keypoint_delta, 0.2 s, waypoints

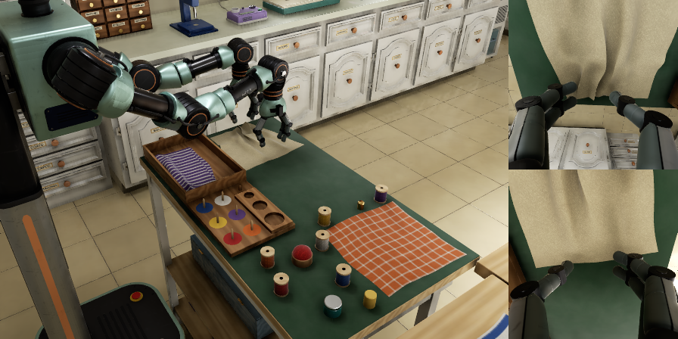R 40 766 1308, -1 100 0, 85 1 53, 55, tips 0 -37 145, 12 35 147, -12 35 146. L -56 765 1464, 0 100 0, -84 0 -54, 45, tips 0 32 145, 12 -30 147, -12 -31 146. Base. Camera 827, -1 56 83, 100 2 0

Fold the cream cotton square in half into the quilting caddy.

R500502500496500497504500502t500500500i500500500m500501500 L499502500507500504494500496t500495500i500505500m500505500 B500500500
